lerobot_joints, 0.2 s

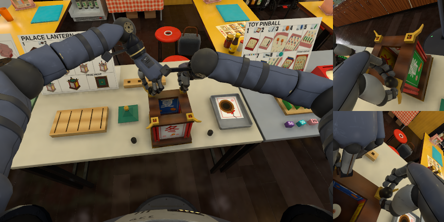R joints 71 33 -81 106 42 -77 65, 559 -70 219, -1 0 -100, 99 17 -1, 23, tips 15 28 124, 24 67 126, 7 67 125, -10 43 56, -22 42 51. L joints 79 22 -85 66 116 -83 -86, 543 59 219, 1 1 -100, 59 80 1, 23, tips 15 -26 124, 25 -64 126, 6 -65 126, -10 -43 56, -22 -41 51. Torso joints 795. Base. Head 0 56. Camera 122 -1 694, 56 0 -83, 0 -100 0
{"right_j1.pos": 70.9, "right_j2.pos": 33.0, "right_j3.pos": -80.7, "right_j4.pos": 106.3, "right_j5.pos": 41.5, "right_j6.pos": -76.5, "right_j7.pos": 64.9, "right_grip.pos": 24, "right_thumb_x.pos": 15.3, "right_thumb_y.pos": 28.5, "right_thumb_z.pos": 124.2, "right_index_x.pos": 23.8, "right_index_y.pos": 66.8, "right_index_z.pos": 125.6, "right_middle_x.pos": 6.5, "right_middle_y.pos": 67.1, "right_middle_z.pos": 124.8, "right_ring_x.pos": -10.0, "right_ring_y.pos": 42.8, "right_ring_z.pos": 55.6, "right_little_x.pos": -21.9, "right_little_y.pos": 41.5, "right_little_z.pos": 50.7, "left_j1.pos": 78.8, "left_j2.pos": 22.3, "left_j3.pos": -84.6, "left_j4.pos": 66.1, "left_j5.pos": 116.4, "left_j6.pos": -83.2, "left_j7.pos": -86.1, "left_grip.pos": 24, "left_thumb_x.pos": 15.2, "left_thumb_y.pos": -26.4, "left_thumb_z.pos": 124.4, "left_index_x.pos": 24.6, "left_index_y.pos": -64.3, "left_index_z.pos": 125.7, "left_middle_x.pos": 5.7, "left_middle_y.pos": -65.3, "left_middle_z.pos": 125.9, "left_ring_x.pos": -9.9, "left_ring_y.pos": -43.1, "left_ring_z.pos": 55.8, "left_little_x.pos": -21.6, "left_little_y.pos": -41.4, "left_little_z.pos": 50.9, "t1.pos": 794.6, "forward.pos": 0.0, "left.pos": 0.0, "turn_left.pos": 0.0, "pan.pos": -0.1, "tilt.pos": 56.1}

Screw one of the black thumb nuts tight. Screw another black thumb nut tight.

{"right_j1.pos": 73.8, "right_j2.pos": 37.7, "right_j3.pos": -83.1, "right_j4.pos": 103.5, "right_j5.pos": 55.7, "right_j6.pos": -59.4, "right_j7.pos": 37.1, "right_grip.pos": 37, "right_thumb_x.pos": 15.3, "right_thumb_y.pos": 21.4, "right_thumb_z.pos": 124.2, "right_index_x.pos": 23.9, "right_index_y.pos": 73.2, "right_index_z.pos": 125.6, "right_middle_x.pos": 6.5, "right_middle_y.pos": 73.2, "right_middle_z.pos": 124.8, "right_ring_x.pos": -10.0, "right_ring_y.pos": 41.3, "right_ring_z.pos": 59.6, "right_little_x.pos": -21.4, "right_little_y.pos": 40.0, "right_little_z.pos": 53.7, "left_j1.pos": 77.8, "left_j2.pos": 30.7, "left_j3.pos": -84.8, "left_j4.pos": 79.2, "left_j5.pos": 111.7, "left_j6.pos": -66.7, "left_j7.pos": -61.5, "left_grip.pos": 39, "left_thumb_x.pos": 15.2, "left_thumb_y.pos": -20.3, "left_thumb_z.pos": 124.4, "left_index_x.pos": 24.6, "left_index_y.pos": -73.7, "left_index_z.pos": 125.7, "left_middle_x.pos": 5.7, "left_middle_y.pos": -73.6, "left_middle_z.pos": 125.8, "left_ring_x.pos": -9.9, "left_ring_y.pos": -41.6, "left_ring_z.pos": 59.8, "left_little_x.pos": -21.6, "left_little_y.pos": -39.9, "left_little_z.pos": 54.4, "t1.pos": 793.8, "forward.pos": 0.0, "left.pos": 0.0, "turn_left.pos": 0.0, "pan.pos": -0.1, "tilt.pos": 56.1}
